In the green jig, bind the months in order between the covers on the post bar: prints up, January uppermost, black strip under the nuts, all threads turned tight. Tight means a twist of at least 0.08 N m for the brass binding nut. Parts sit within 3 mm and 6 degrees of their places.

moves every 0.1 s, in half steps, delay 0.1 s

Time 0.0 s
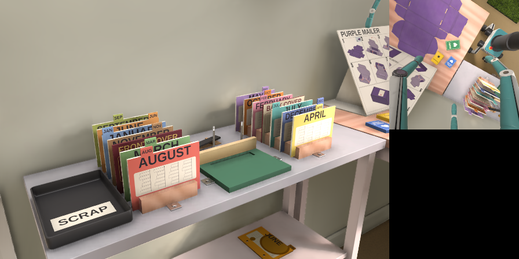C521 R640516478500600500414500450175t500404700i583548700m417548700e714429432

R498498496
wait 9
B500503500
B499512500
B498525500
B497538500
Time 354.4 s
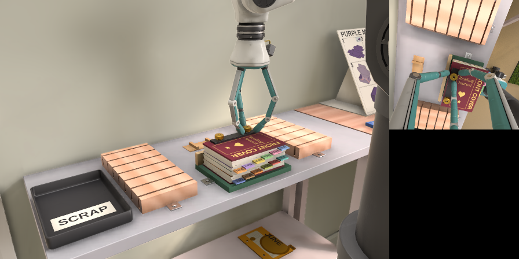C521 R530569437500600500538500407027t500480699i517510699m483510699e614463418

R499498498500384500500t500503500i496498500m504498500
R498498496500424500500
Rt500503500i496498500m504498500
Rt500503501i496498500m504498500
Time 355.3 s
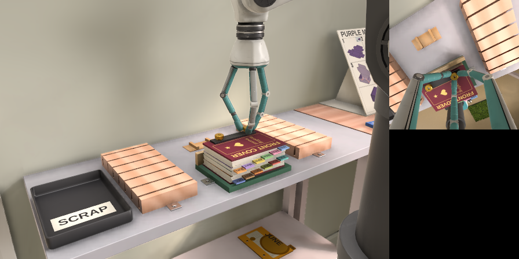C521 R530569437500600499590500457016t500485700i513508700m488507700e612459420

R501498497502544499500i487492495
R499498498500588500500m512493495
R499496498500622500500
R499496498500636500500i487494495
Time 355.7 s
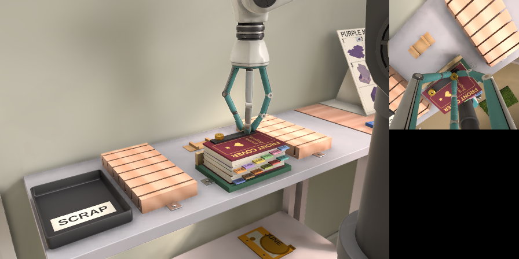C521 R530569437500600500574500432015t500486699i513506699m489507699e613461419

R499496498500638500500
R499498498502640499500e509518490
R501498497502640499500
R501496497502640499500
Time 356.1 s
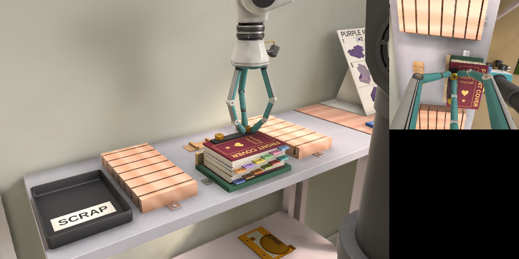C521 R530569437500600500503500400015t500486699i512507699m489507699e614465417

R501498497500640500500
R501496497500640500500
R499498498500640500500
R498498496500640500500e504520489
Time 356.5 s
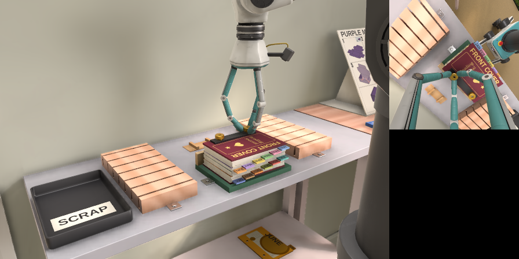C521 R530569437500600500430500429015t500486699i512507699m489507699e615468415

R498498496500640500500
R498496496500642500500
R498496496500642500500
R498496496500640500500
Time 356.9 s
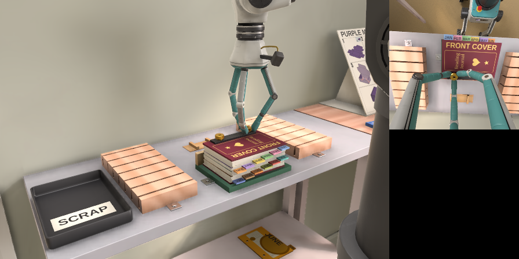C521 R530569437500600500400500503015t500486699i512507699m489507699e615472413

R499498498500640500500
R501498497500640500500t500508498i487495495e503524483
R500498496500640500500
R500496496500640500500
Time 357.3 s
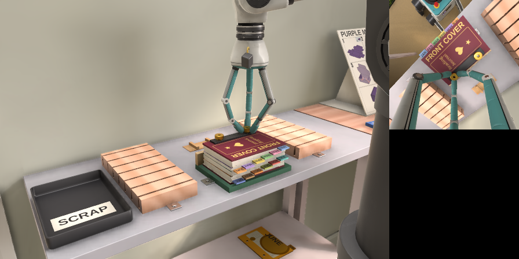C521 R530569437500600500433500574015t500486699i512507699m489507699e616477410

R498498496500640500500
R499498498500640500500e501528482
R499498498500640500500
R498496496500640500500
